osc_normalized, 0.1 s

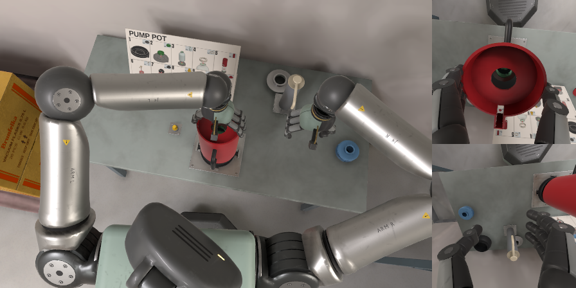R 444 -333 332, 0 0 -100, 15 99 0, 79, tips 0 -49 145, 23 48 147, 0 47 146, -23 47 147. L 464 -69 309, -2 -4 -100, 13 99 -4, 126, tips 0 76 144, 23 -74 146, 0 -78 145, -23 -74 146. Base. Camera 112 -74 1225, 30 1 -95, 4 -100 0

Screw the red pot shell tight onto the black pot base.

[0.000, 0.000, 0.000, 0.000, 0.000, 0.000, -0.24, 0.000, 0.000, 0.000, 0.000, 0.000, 0.000, 0.000, 0.000, 0.000, 0.000, 0.000, 0.000, 0.004, 0.000, -0.036, 0.000, 0.000, 0.000, -0.92, 0.000, 0.000, 0.000, 0.000, 0.000, 0.000, 0.000, 0.000, 0.000, 0.000, 0.000, 0.000, 0.000, 0.000, 0.000]
